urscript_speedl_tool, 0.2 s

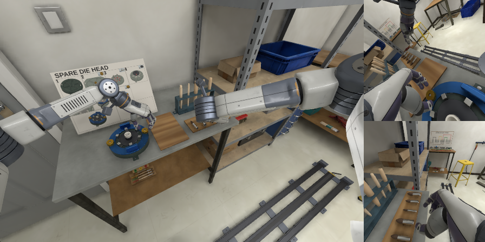R 135 411 477, -18 82 55, 95 0 30, 28, tips 15 17 124, 15 77 125, 6 44 74, -10 40 66, -21 39 59. L -174 460 455, 0 100 0, -99 0 -11, 36, tips 16 -20 125, 24 -71 125, 6 -71 125, -10 -40 65, -22 -40 58. Base. Head 0 43. Camera 1380, 0 68 73, 100 0 0

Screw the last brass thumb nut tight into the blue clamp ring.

speedl(in_tool([0.000, 0.000, 0.000, 0.00, 0.00, 0.00]), a=5) # right
rq_move(181) # right
set_thumb([0.000, 0.000, 0.000]) # right
set_index([0.000, 0.000, 0.000]) # right
set_middle([0.000, 0.000, 0.000]) # right
set_ring([0.000, 0.000, 0.000]) # right
set_little([0.000, 0.000, 0.000]) # right
speedl(in_tool([0.023, 0.078, -0.172, 0.00, -0.01, -0.70]), a=5) # left
rq_move(146) # left
set_thumb([0.001, 0.036, 0.000]) # left
set_index([0.000, -0.040, 0.000]) # left
set_middle([0.001, -0.038, 0.000]) # left
set_ring([0.000, 0.000, 0.000]) # left
set_little([0.000, 0.000, 0.000]) # left
set_base([0.000, 0.000, 0.00])
set_head([0.00, 0.00])
